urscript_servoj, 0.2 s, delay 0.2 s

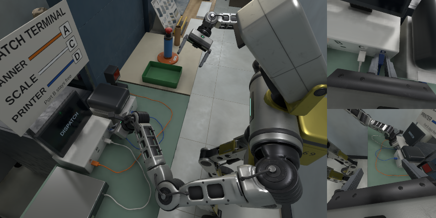R joints 54 99 -50 113 -27 64 -100, 362 -281 266, 22 84 -49, 91 0 42, 110. L joints 55 16 -60 81 17 -72 -125, 630 74 57, 71 0 -70, 0 -100 0, 17. Torso joints 372. Base. Camera 279 437 778, 18 -60 -78, -96 -29 0
servoj([0.9434, 1.7231, -0.8652, 1.9741, -0.4789, 1.1229, -1.7436]) # right
rq_move(0) # right
servoj([0.9579, 0.2860, -1.0558, 1.4077, 0.2958, -1.2552, -2.1776]) # left
rq_move(215) # left
set_torso([0.372])
set_base([0.000, 0.000, 0.0000])

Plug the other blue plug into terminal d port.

servoj([0.9434, 1.7240, -0.8658, 1.9749, -0.4784, 1.1224, -1.7444]) # right
servoj([0.9616, 0.2916, -1.0532, 1.4282, 0.3012, -1.2740, -2.1769]) # left
rq_move(177) # left
set_base([0.000, 0.000, 0.0003])
